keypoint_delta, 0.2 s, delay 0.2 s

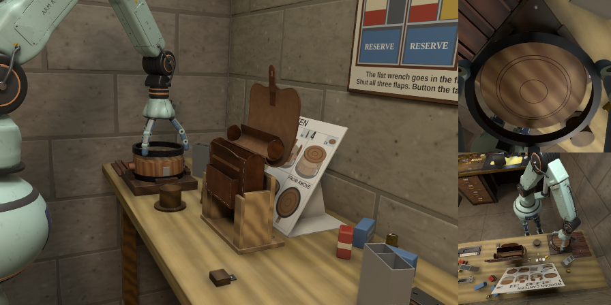R -204 268 1182, 0 100 -2, 68 -2 -73, 142, tips 0 -85 145, 72 41 145, -73 41 145. Base. Camera 377, 1 23 97, 100 -4 0

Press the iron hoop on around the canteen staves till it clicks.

R499520500504500495496500504t500525506i473480507m527481507 B500500500
